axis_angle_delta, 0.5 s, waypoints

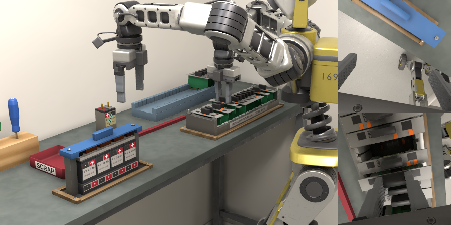R 311 -172 96, -1 -6 -100, -95 31 -1, 31. L 419 381 265, 0 0 -100, 0 -100 0, 110. Base. Camera -183 1695 687, 33 -89 -32, -94 -35 -1

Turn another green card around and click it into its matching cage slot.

right position: 0.0 0.0 -2.9; rotation: 0.90 -0.41 0.14 0.1; gripper: 2.1
left position: 0.0 0.0 0.0
